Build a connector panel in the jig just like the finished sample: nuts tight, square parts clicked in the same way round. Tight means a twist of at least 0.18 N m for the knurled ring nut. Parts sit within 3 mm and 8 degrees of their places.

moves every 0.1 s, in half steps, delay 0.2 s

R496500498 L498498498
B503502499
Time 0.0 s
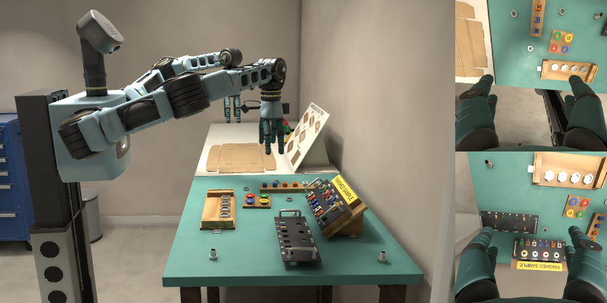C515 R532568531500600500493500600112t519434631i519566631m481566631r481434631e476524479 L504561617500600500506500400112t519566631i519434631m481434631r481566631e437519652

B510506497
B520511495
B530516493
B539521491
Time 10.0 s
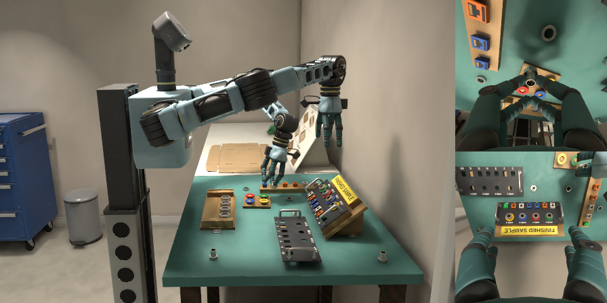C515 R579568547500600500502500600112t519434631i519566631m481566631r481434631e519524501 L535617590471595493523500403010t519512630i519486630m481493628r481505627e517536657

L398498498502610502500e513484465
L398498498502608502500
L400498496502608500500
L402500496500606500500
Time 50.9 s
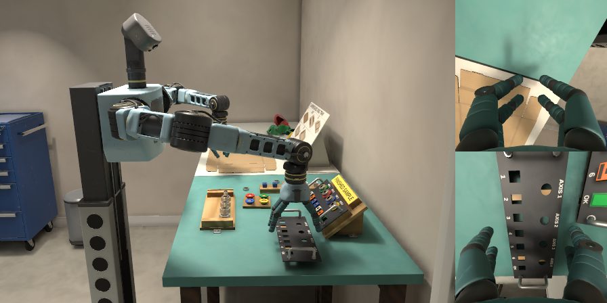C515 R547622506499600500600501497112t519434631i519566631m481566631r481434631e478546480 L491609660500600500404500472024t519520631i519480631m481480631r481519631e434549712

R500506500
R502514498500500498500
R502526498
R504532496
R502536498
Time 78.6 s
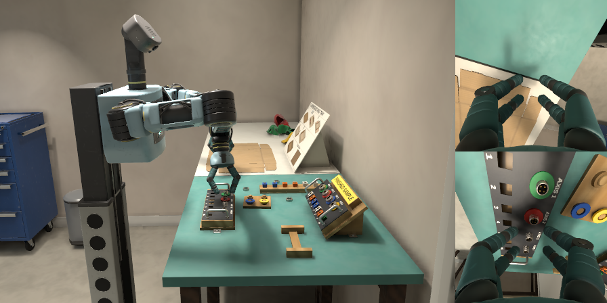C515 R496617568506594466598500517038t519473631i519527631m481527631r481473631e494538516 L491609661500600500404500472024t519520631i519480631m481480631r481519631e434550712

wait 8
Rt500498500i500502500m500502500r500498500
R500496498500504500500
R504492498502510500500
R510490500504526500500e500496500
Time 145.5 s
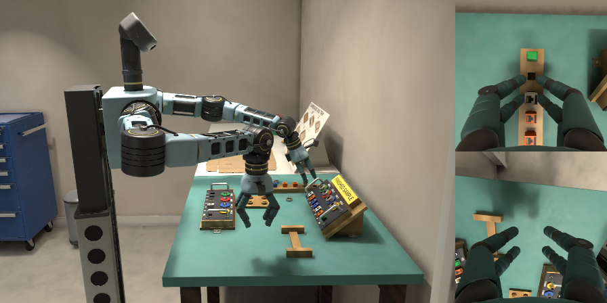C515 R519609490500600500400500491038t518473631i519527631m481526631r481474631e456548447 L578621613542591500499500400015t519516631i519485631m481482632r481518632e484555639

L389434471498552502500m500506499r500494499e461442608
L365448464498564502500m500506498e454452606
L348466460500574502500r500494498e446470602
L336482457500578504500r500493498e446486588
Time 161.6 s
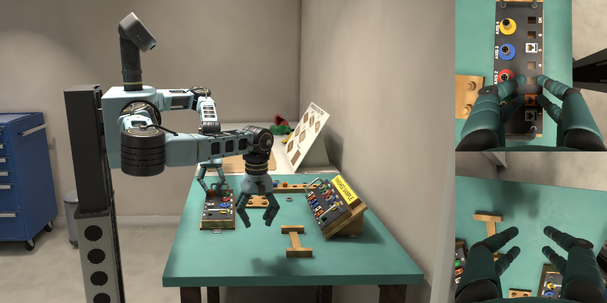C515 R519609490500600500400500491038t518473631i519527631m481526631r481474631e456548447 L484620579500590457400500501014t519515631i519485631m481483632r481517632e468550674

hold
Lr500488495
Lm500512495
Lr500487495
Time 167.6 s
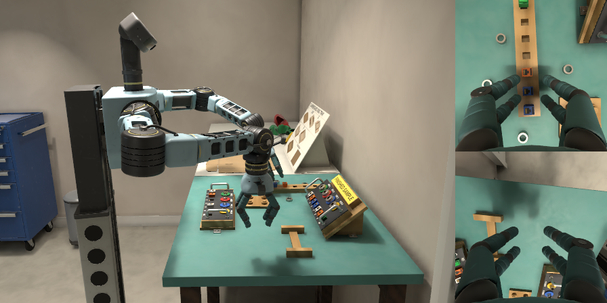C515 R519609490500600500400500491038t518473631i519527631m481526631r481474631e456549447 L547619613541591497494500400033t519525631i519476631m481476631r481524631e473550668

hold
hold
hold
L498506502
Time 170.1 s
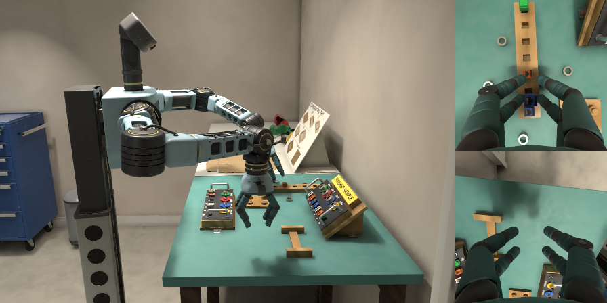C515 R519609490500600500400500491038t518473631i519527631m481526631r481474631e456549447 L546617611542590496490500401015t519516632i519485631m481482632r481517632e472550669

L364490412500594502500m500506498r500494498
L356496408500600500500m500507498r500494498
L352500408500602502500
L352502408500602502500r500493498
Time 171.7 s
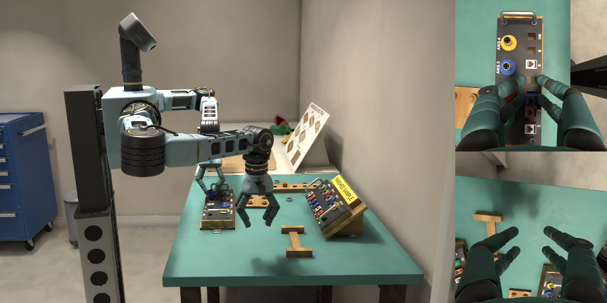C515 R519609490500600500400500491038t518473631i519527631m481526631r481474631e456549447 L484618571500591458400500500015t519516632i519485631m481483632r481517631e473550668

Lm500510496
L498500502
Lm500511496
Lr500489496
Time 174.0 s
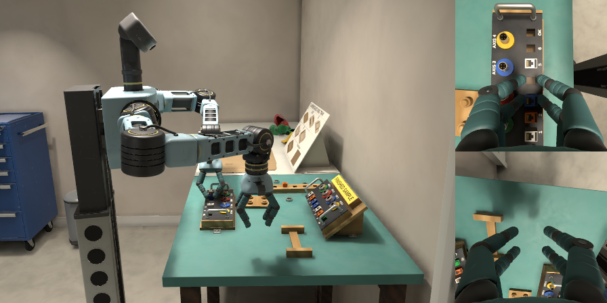C515 R519609490500600500400500491038t518473631i519527631m481526631r481474631e456549447 L484622571499591458400500502015t519516632i519485631m481483632r481517632e473552667

Lm500501497r500499497
Lm500500498r500500498
Lm500499499r500501499
Lm500498500r500502500
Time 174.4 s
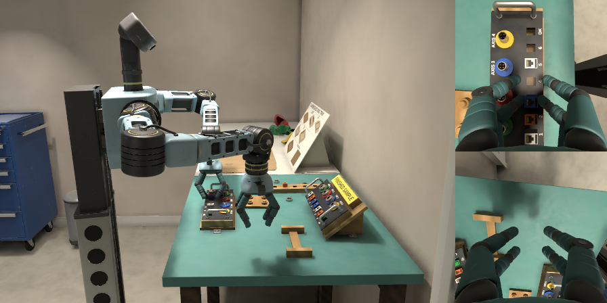C515 R519609490500600500400500491038t518473631i519527631m481526631r481474631e456549447 L484623570499591458400500502032t519524631i519476631m481482629r481518629e474553667

Lm500497501r500503501
L498498502m500496502r500504502
L496492502m500495502r500505502
L496484502
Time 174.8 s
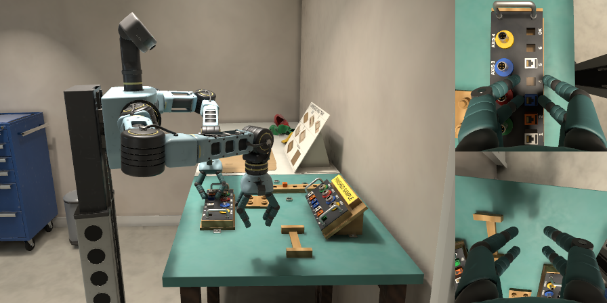C515 R519609490500600500400500491038t518473631i519527631m481526631r481474631e456549447 L484623570499591458400500502033t519525631i519476631m481480629r481520629e474553667

L498478502
L498476502
L498482502
hold
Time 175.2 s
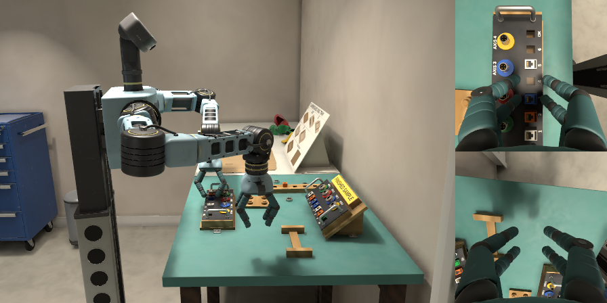C515 R519609490500600500400500491038t518473631i519527631m481526631r481474631e456549447 L484621570499591458400500502033t519525631i519476631m481476631r481524631e473552667

hold
hold
hold
L488500501
L478500503
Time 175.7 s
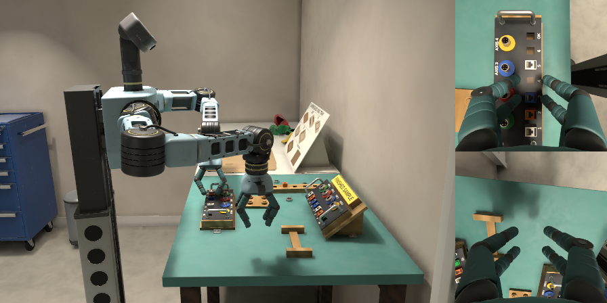C515 R519609490500600500400500491038t518473631i519527631m481526631r481474631e456549447 L484619571499591458400500502033t519525631i519476631m481476631r481524631e473551667

L466504505
L462508504
L470512503
L482514503
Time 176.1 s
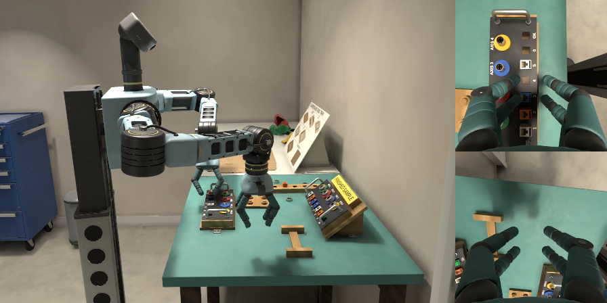C515 R519609490500600500400500491038t518473631i519527631m481526631r481474631e456549447 L480619571499591458400500502033t519525631i519476631m481476631r481524631e473551668

L492514502
L494516502
L496514502
Lm500502501
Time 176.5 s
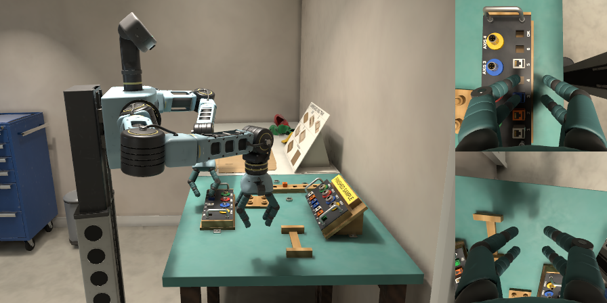C515 R519609490500600500400500491038t518473631i519527631m481526631r481474631e456549447 L478621571500591458400501502033t519525631i519476631m481474630r481524631e473552668

Lm500501502
hold
Lm500501502
Lm500501502
L498508504498498504500m500501502
L504498506498494504500m500501503
L519488517498482504500
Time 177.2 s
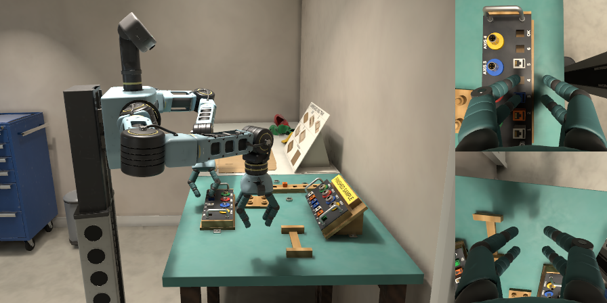C515 R519609490500600500400500491038t518473631i519527631m481526631r481474631e456549447 L478621571501591459400502502033t519525631i519476631m481475630r481524631e473552668

L543474532500466504500
L572464551498444504500e472476537
L599462568500424502500m500499499
L621472581500408500500
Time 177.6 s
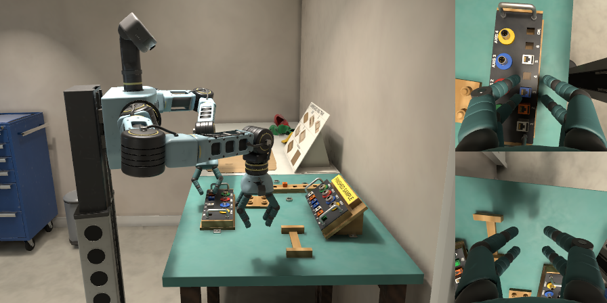C515 R519609490500600500400500491038t518473631i519527631m481526631r481474631e456549447 L482618574504591458400501491033t519525631i519476631m481476633r481524631e471551670

L634482590500400498500m500499498
L640492598500394498500
L642498602500392498500
L638502602500392498500e502500498
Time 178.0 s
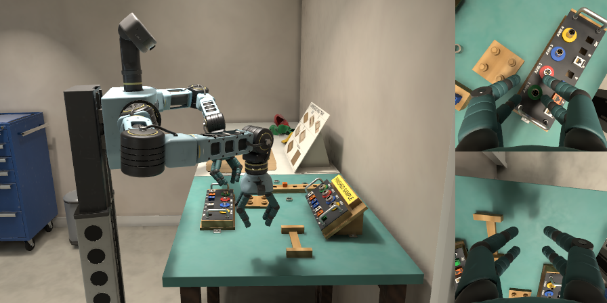C515 R519609490500600500400500491038t518473631i519527631m481526631r481474631e456549447 L502614587523591465417500444033t519525631i519476631m481476631r481524631e466548677

L632510598500396498500
L618516589502406498500
L599526576502420498500
L574528559502438498500
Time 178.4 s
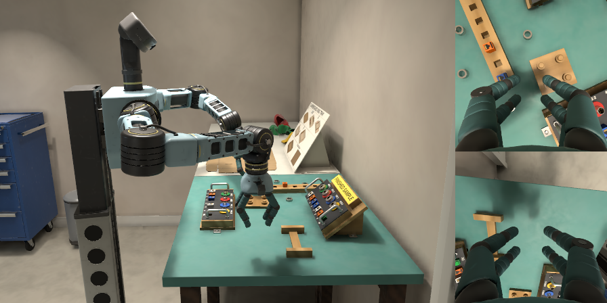C515 R519609490500600500400500491038t518473631i519527631m481526631r481474631e456548447 L525615603538591484463499407033t519525631i519476631m481475631r481524631e465549677

L550528542502458496500
L529520525502474496500
hold
hold
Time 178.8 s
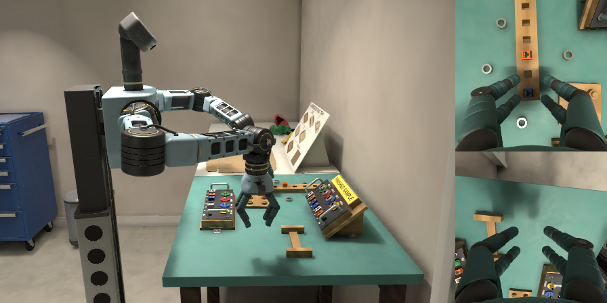C515 R519609490500600500400500491038t518473631i519527631m481526631r481474631e456548447 L538619613542591498496500400033t519525631i519476631m481475631r481524631e469551674

hold
L498500502500500500500
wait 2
L498506500
L496514500500502500500
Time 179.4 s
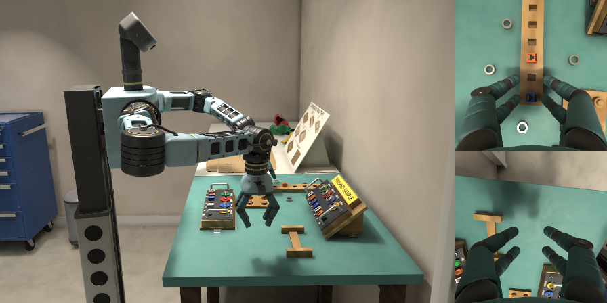C515 R519609490500600500400500491038t518473631i519527631m481526631r481474631e456548447 L539620614542591500499500400033t519525631i519476631m481475631r481524631e469552672

L496522500
L496528502500504500500
L496526502
L496520502t500495500i500505500m500505500r500496500
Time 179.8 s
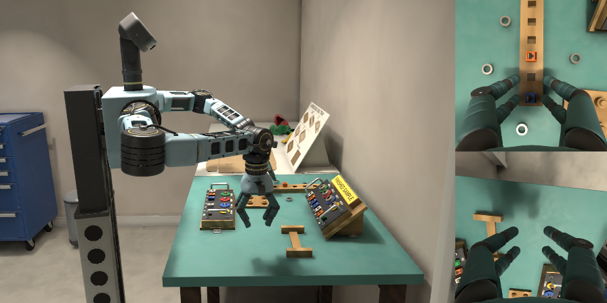C515 R519609490500600500400500491038t518473631i519527631m481526631r481474631e456548447 L539623614542591500499501400033t519525631i519476631m481475631r481524631e469553672

Lt500491500
L498504502t500496500i500505500r500496500
Lt500496500i500505500m500505500r500496500
Lt500497500i500504500m500504500r500496500
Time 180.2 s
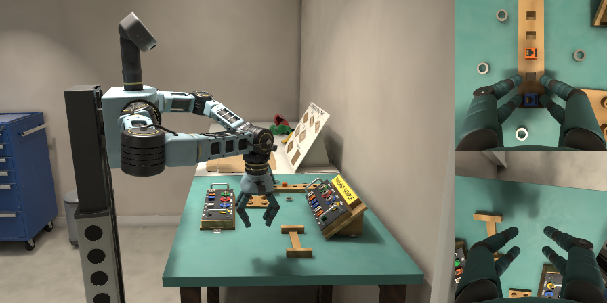C515 R519609490500600500400500491038t518473631i519527631m481526631r481474631e456548447 L538626614542591499497501400023t519519631i519479631m481479631r481521631e469555672

Lm500504500r500496500
Lt500499500i500504499m500503499r500497499
Lt500494498i500511496m500512496r500489496
Lt500489495i500519492m500519492r500481492
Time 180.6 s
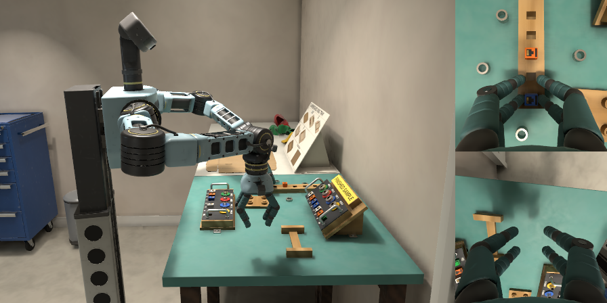C515 R519609490500600500400500491038t518473631i519527631m481526631r481474631e456548447 L539626614542591499497500400016t519516631i519484631m481482631r481518631e469555672

L498494500
L498486500t500496498i500508496m500516493r500484494
L498474500t500507504i500488505m500501501r500499501
L496464500r500498501
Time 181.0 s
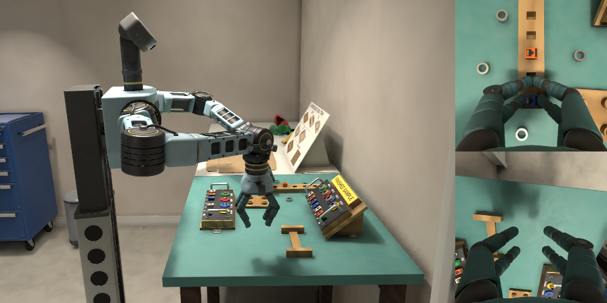C515 R519609490500600500400500491038t518473631i519527631m481526631r481474631e456548447 L539626614542591499497500400000t519508627i519496626m481484630r481517630e469555672

L488452496500506500500t500506503
L479446485500516500500r500496500
L459446464500532500500
L438454443500550500500m500504499r500496499e492474512
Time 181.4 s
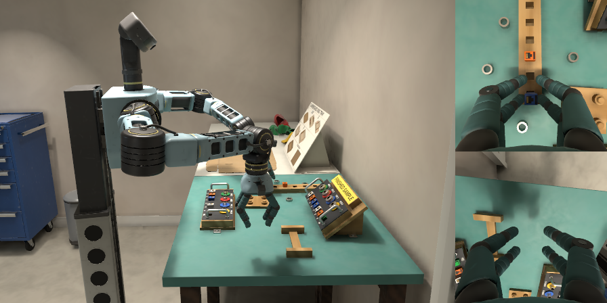C515 R519609490500600500400500491038t518473631i519527631m481526631r481474631e456548447 L538620613542591499496500400013t519515631i519486631m481482632r481518632e469553673

L417468422500570500500r500496499e492478512
L398480406500584500500r500495499
L386490395498596502500m500505498
L379496389498600502500m500506498r500495498
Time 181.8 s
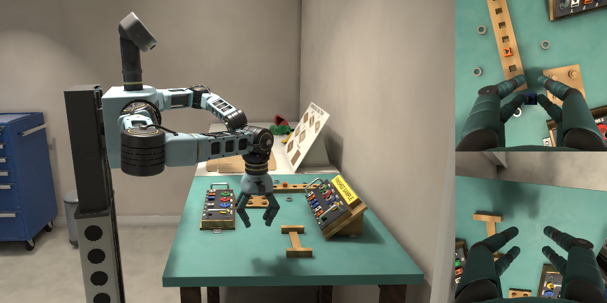C515 R519609490500600500400500491038t518473631i519527631m481526631r481474631e456548447 L528613603540591487467501405015t519516631i519484631m481482632r481517632e467548675

L377500389498602502500r500495498
L375500389498602502500m500506498r500494498
L376502393500600502500r500494498
L378506397500596502500m500507498e538506448
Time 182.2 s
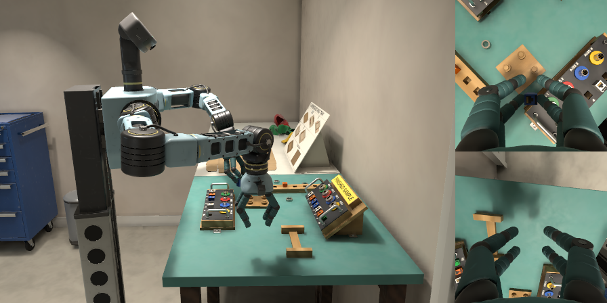C515 R519609490500600500400500491038t518473631i519527631m481526631r481474631e456549447 L509612585527591468423501436015t519516631i519484631m481483632r481517632e468548674

L392512411498584502500e536506445
L411518428498570502500m500507497r500493497
L436522451498550502500m500508497
L459522468498532500500
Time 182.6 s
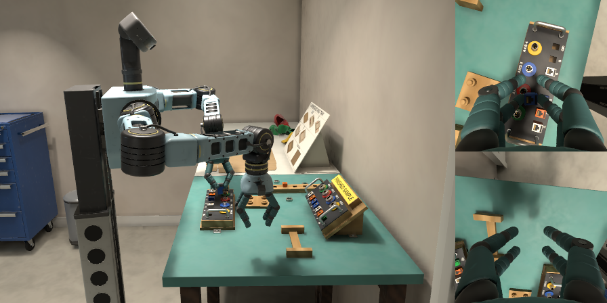C515 R519609490500600500400500491038t518473631i519527631m481526631r481474631e456548447 L490613568508591459402501483015t519516631i519484631m481483632r481517632e474549666

L477520485498518500500r500492497
L488516494m500508497
L494510500
L498506500m500509497
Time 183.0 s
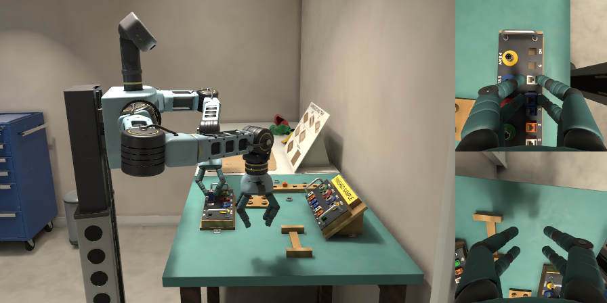C515 R519609490500600500400500491038t518473631i519527631m481526631r481474631e456548447 L484617563500591458400500501015t519516631i519484631m481483631r481517631e477551661

L498504502r500491497
hold
hold
Lm500510497r500490497
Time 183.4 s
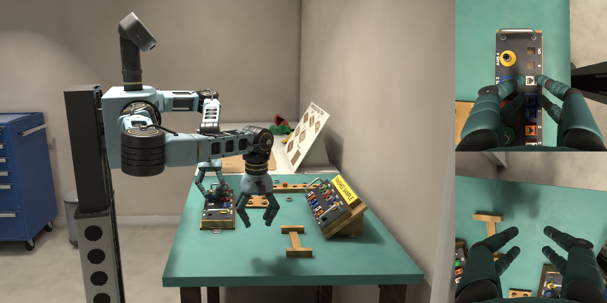C515 R519609490500600500400500491038t518473631i519527631m481526631r481474631e456548447 L484618563499591458400500502015t519516631i519484631m481483631r481517631e477552661

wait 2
L498502500
L498504500r500489497
L498508502m500511497
L498512502500502500500
L498512502m500511496r500489496
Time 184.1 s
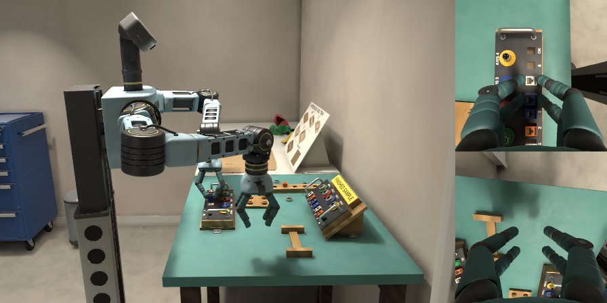C515 R519609490500600500400500491038t518473631i519527631m481526631r481474631e456548447 L484619563499591458400500502015t519516631i519484631m481483631r481517631e477552661

L496510502
Lm500512496
Lr500488496
hold
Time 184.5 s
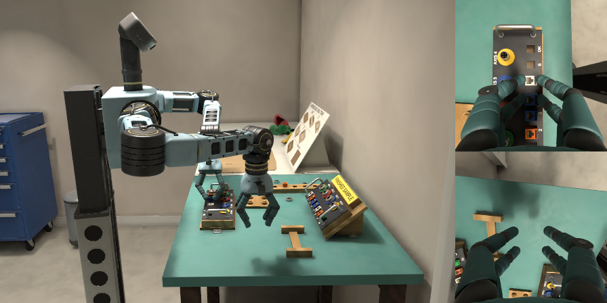C515 R519609490500600500400500491038t518473631i519527631m481526631r481474631e456548447 L484621563499591458400500503015t519516631i519484631m481483632r481517632e477553660

Lm500512495r500488495
hold
Lm500513495
L498500500r500487495
L498504500
L498508500
L498512502
L498510502t500509500i500491500m500504496r500496496
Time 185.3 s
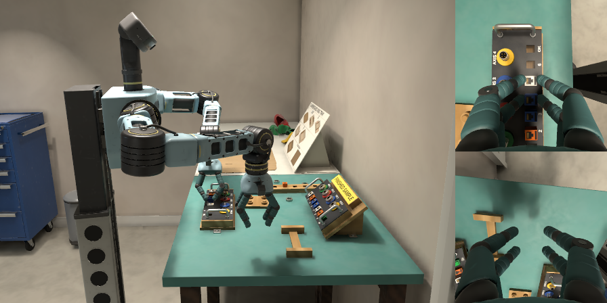C515 R519609490500600500400500491038t518473631i519527631m481526631r481474631e456548447 L484621563499591458400500503015t519516631i519484631m481483631r481517631e477553660

Lm500502496r500498496
Lm500501497r500499497
Lm500500498r500500498
Lm500499499r500501499
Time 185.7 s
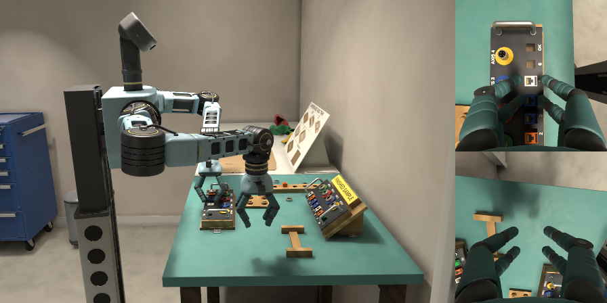C515 R519609490500600500400500491038t518473631i519527631m481526631r481474631e456548447 L484623563499591458400500503029t519523631i519478631m481482629r481518629e477554660

Lm500498500r500502500
Lm500497501r500503501
Lm500496502r500504502
L498496502m500495502r500505502
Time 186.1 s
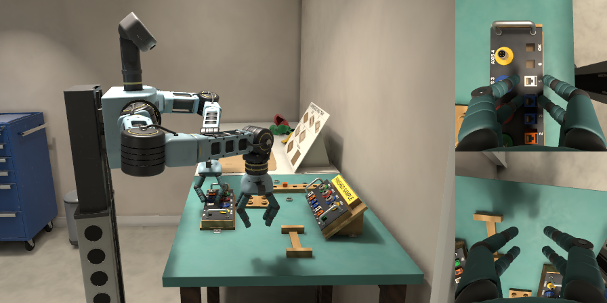C515 R519609490500600500400500491038t518473631i519527631m481526631r481474631e456548447 L484623563499591458400500503033t519525631i519476631m481481629r481519628e477554660

L498488502
L498480502
L498476502
L498478502
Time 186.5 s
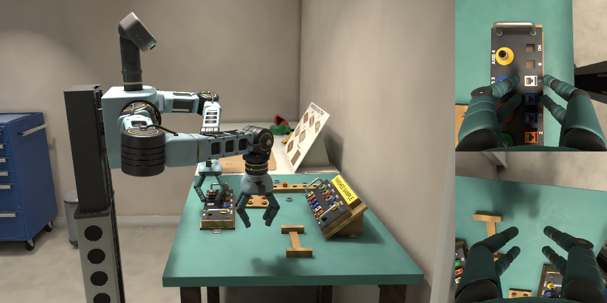C515 R519609490500600500400500491038t518473631i519527631m481526631r481474631e456548447 L484622563499591458400500503033t519525631i519475631m481476630r481524630e477554660

hold
hold
hold
hold
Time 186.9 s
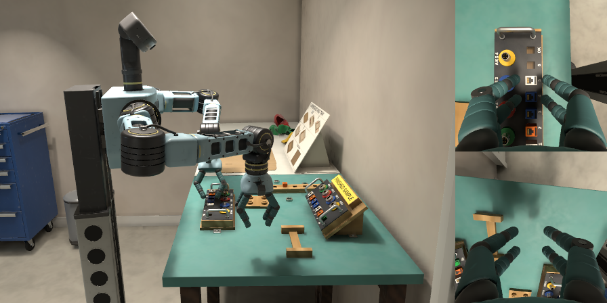C515 R519609490500600500400500491038t518473631i519527631m481526631r481474631e456548447 L484619563499591458400500503033t519525631i519475631m481476631r481524631e477552661

L488500501
L476500501
L466504503
L462506502
L470512503
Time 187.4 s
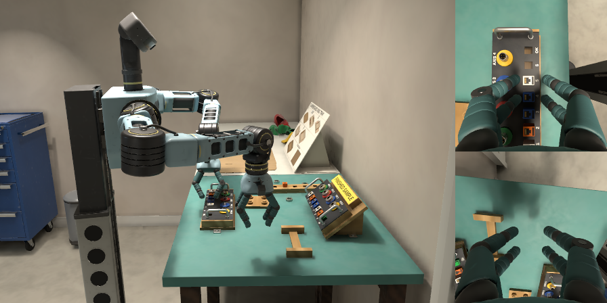C515 R519609490500600500400500491038t518473631i519527631m481526631r481474631e456548447 L482619563499591458400500503033t519525631i519475631m481476631r481524631e477552661

L482514501
L492514500
L494514500m500500501
L496514502m500501501
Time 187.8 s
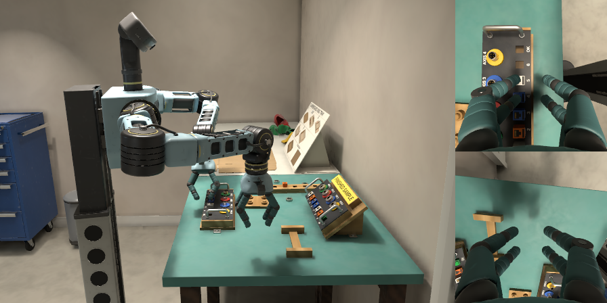C515 R519609490500600500400500491038t518473631i519527631m481526631r481474631e456548447 L478620563500591458400501503033t519525631i519475631m481475630r481524631e477553661

hold
Lm500501502
hold
Lm500501502
hold
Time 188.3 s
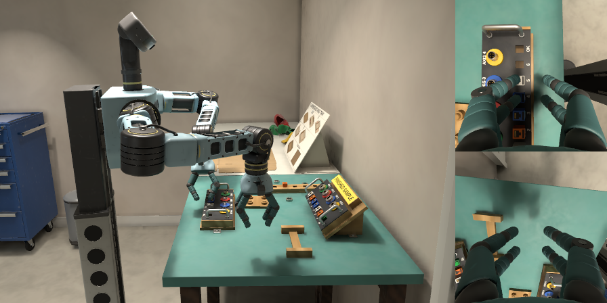C515 R519609490500600500400500491038t518473631i519527631m481526631r481474631e456548447 L478621563501591458400502503033t519525631i519475631m481475630r481524631e477553661

L496508500
L496502502
L504494506500494504500m500501503
L517484513498488504500
L541478528498474504500
L570478543498460502500m500500499
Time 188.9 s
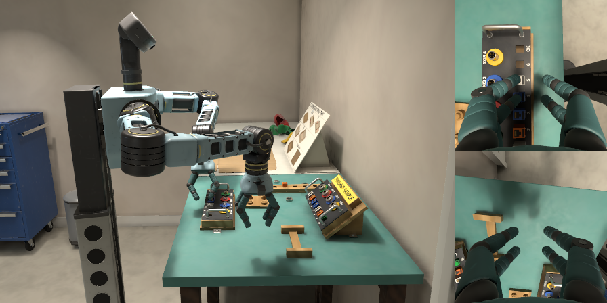C515 R519609490500600500400500491038t518473631i519527631m481526631r481474631e456548447 L478620563500591458400501502033t519525631i519475631m481476631r481524631e477553661

L596484558500446500500
L617494571500434500500m500499498
L631502580500426500500e477494535
L637506584500422500500e481492529
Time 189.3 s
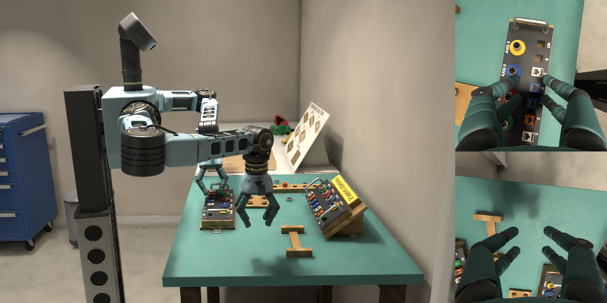C515 R519609490500600500400500491038t518473631i519527631m481526631r481474631e456548447 L488617569507591458401500483033t519525631i519475631m481476632r481524631e474551666

L639506586500420498500
L638504588502420498500
L636504588502420498500
L636506588500420498500
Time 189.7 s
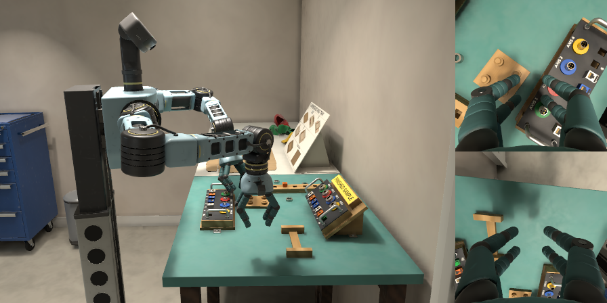C515 R519609490500600500400500491038t518473631i519527631m481526631r481474631e456549447 L510618582523591464417499444033t519525631i519475631m481475631r481524631e471551671

L636506588500420498500
L636506590502420496500
L629504585502424496500
L615504579502430496500
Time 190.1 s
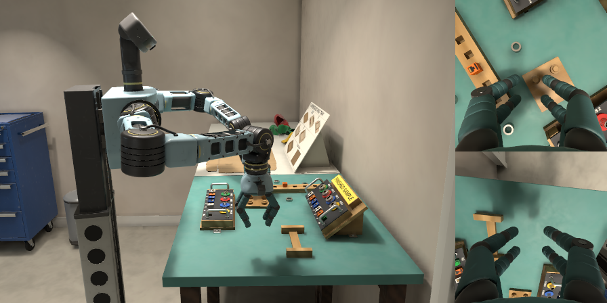C515 R519609490500600500400500491038t518473631i519527631m481526631r481474631e456549447 L533619596535591478449499414033t519525631i519475631m481475631r481524631e471552670

L593502564500442498500
L568502549500458498500
L543500530500472498500
L521500517
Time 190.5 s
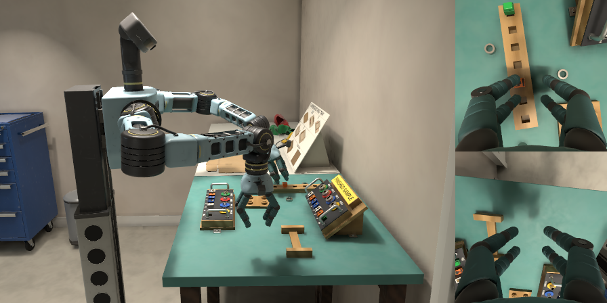C515 R519609490500600500400500491038t518473631i519527631m481526631r481474631e456549447 L553620610541591494487500401033t519525631i519475631m481475631r481524631e475553664

hold
hold
hold
hold
